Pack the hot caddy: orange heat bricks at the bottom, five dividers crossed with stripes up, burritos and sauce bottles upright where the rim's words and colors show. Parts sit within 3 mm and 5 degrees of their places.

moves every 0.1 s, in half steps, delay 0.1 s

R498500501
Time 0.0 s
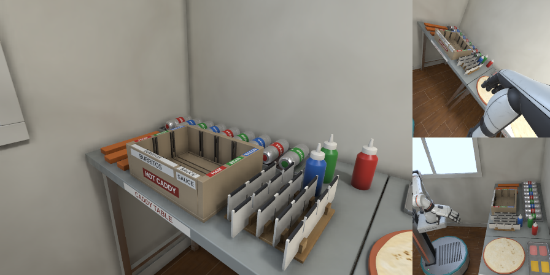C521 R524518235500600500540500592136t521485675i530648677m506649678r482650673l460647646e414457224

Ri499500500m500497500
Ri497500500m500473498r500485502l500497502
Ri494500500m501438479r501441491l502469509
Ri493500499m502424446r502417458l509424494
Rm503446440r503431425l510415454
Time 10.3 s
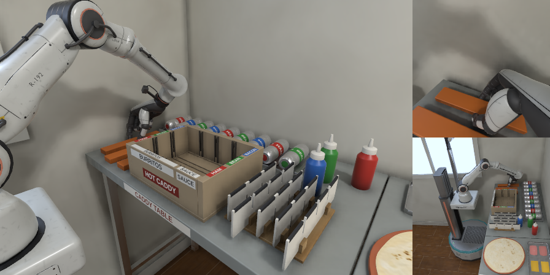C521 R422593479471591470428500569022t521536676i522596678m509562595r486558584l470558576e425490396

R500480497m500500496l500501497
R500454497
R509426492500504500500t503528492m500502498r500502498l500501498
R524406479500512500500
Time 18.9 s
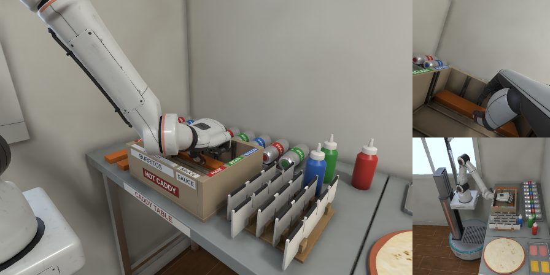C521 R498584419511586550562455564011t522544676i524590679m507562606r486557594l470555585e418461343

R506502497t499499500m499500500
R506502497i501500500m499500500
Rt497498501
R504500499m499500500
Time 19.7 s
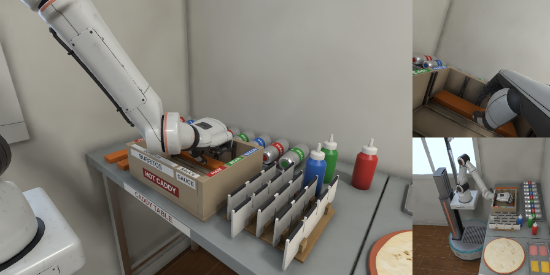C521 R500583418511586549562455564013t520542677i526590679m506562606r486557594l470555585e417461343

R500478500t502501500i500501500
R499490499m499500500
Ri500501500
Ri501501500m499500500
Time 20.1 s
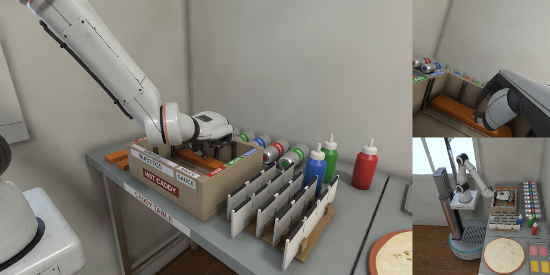C521 R500578418511586549562455564012t521543677i527589678m505562606r486557594l470555585e413460342

R500494500t500498500i500502500m499500500
R500472500t500492500i500508500m498499500
R497442500t500487500i499514500
R496418501499498499500i500512500
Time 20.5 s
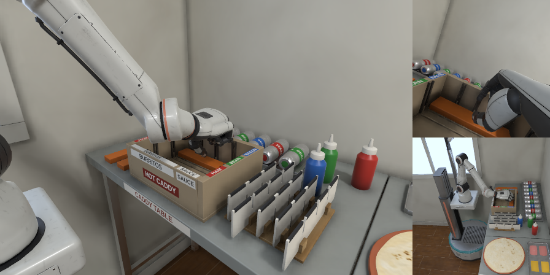C521 R500574418511586550562455564018t521538677i528594678m503562606r486557594l470555585e411459341

R489412505497494500500m499500500
R474430517494482503500
R459456529491470506500
R451476536490464507500
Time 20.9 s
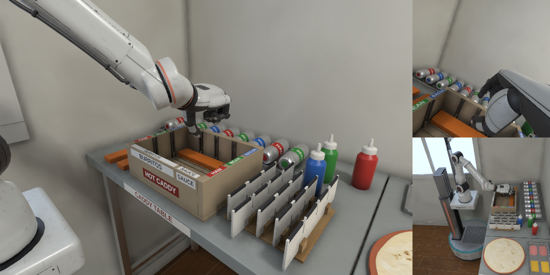C521 R495558421506588548556457571031t521530677i528604678m503561605r486557594l470555585e398457337

R450484537490462507500
R448490536491462506500
R447494537491462506500
R447496537490460504500
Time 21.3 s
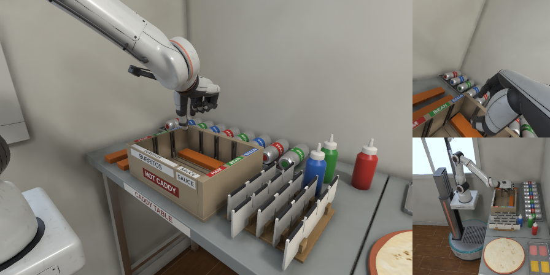C521 R484555428491591540536465587031t521530677i528604678m503561605r486557594l470555585e399457338

R447498537490462504500
R446500539490462504500
R446502539490462501500
R446504539490462501500
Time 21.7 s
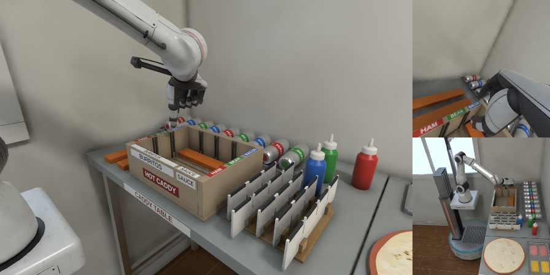C521 R472555436480594528510474596031t521530677i528604678m503561605r486557594l470555585e405458341

R444506537490462501500
R443508539490462501500
R443512539490464498500
R443514539490464498500
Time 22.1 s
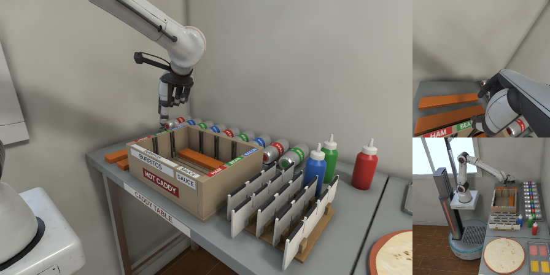C521 R460557444475596513483482597031t521530677i528604678m503561605r486557594l470555585e410459347

R441516537492462497500
R444520537492462497500
R443526539492464497500
R443534536493464496500
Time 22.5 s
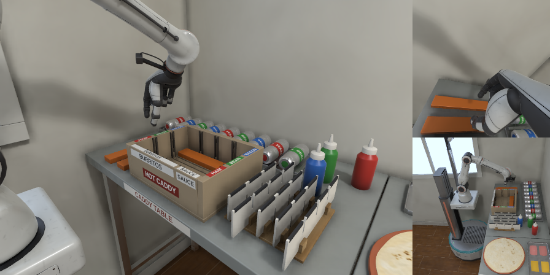C521 R448561452477597498456491589031t521530677i528604678m503561605r486557594l470555585e414462356

R441542534494464494500
R444556534494466494500
R450570532494470494500
R464574521496478496500
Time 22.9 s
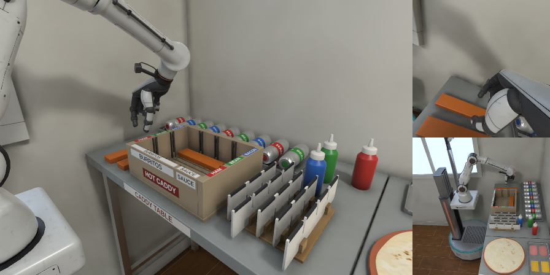C521 R436572459484598487434499575031t521530677i528604678m503561605r486557594l470555585e417467368

R481564510499490499500
R494534500
R499510496503500500500
hold
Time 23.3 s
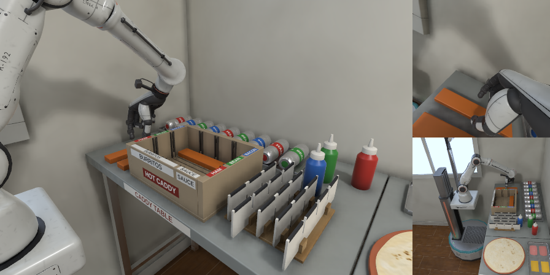C521 R432583461486598484428501569031t521530677i528604678m503561605r486557594l470555585e420472376

hold
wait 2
R501498496
hold
R501498496
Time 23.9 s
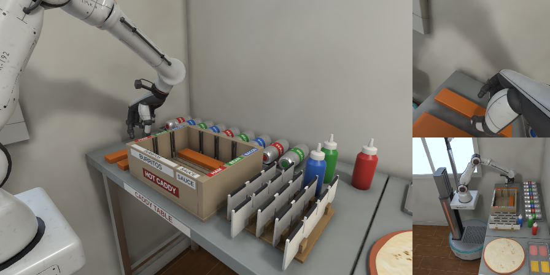C521 R433583461486598485428501569031t521530677i528604678m503561605r486557594l470555585e419471376

hold
hold
hold
R499516496
R499534496
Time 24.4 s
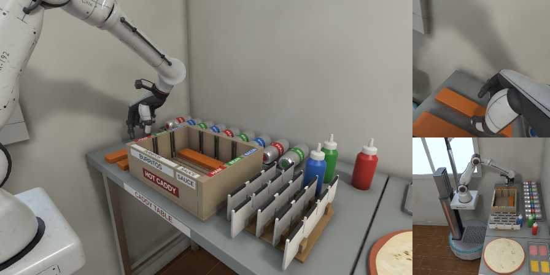C521 R433583461486598485428501569031t521530677i528604678m503561605r486557594l470555585e420471376

R499542496501500501500
R499536499t500506500i499501500
R500522497t500508500i499499500
R500506497
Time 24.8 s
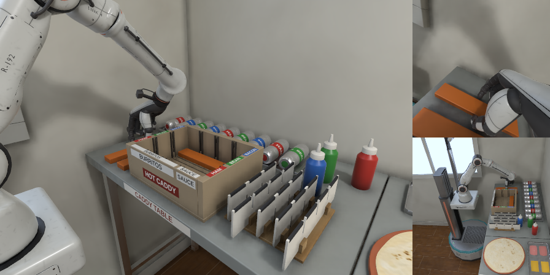C521 R433591461485598485428500569030t521531677i528604678m503561605r486557594l470555585e422474379

Rt500501500
R499498499
hold
hold
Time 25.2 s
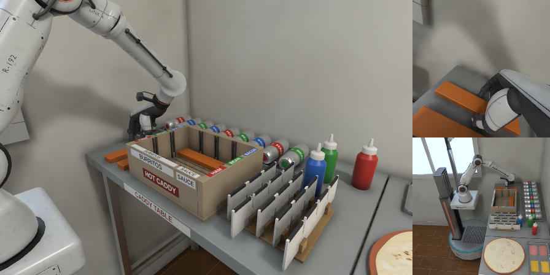C521 R433592461485598485428500569026t521535677i528604678m502561605r486557594l470555585e422474379

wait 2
R500494497i499503500
R500470497t501507498i500497499m500501499r500500499l500500499
R501440496t500503500i499501500m500501500r499500500l500501500
R510414485499508499500t500504500i499499500r500500501l501500500
R520404472499518499500m500500501r500500501l501500500
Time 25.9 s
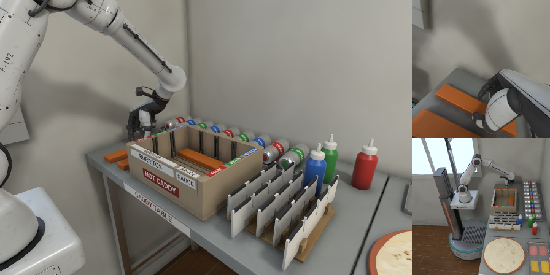C521 R433586461485598485428500570023t521539676i528604678m503562605r486557593l470555584e420472376

R532410461499528499500t500504500
R539424451497534500500t500504500
R542440446496538499500t500504500
R542452446496538499500t500503500i499503500
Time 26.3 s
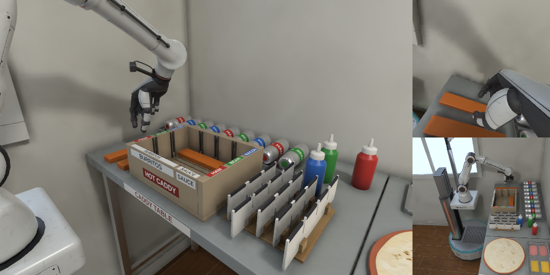C521 R439568454484598488443501582020t521542677i528605678m503562605r486557594l470555585e414464362

R542460446496538499500t500503500
R543466447496536499500t500503500
R542472448496536499500t500503500i500503500
R542476448494536497500t500503500
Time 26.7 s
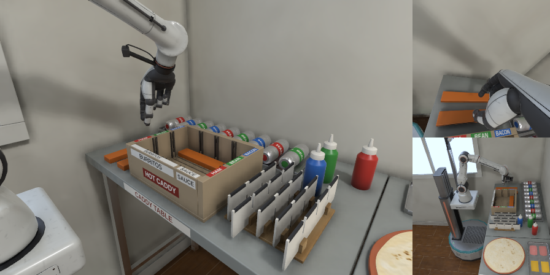C521 R448559442481598491469503595018t522546677i528609678m503562605r486557594l470555585e407459349

R540480447493536498500t499503500i499502500
R542482446494538500500t500503500i499502500
R543486447496538499500t500503500
R543488447496538499500t500503500i499502500
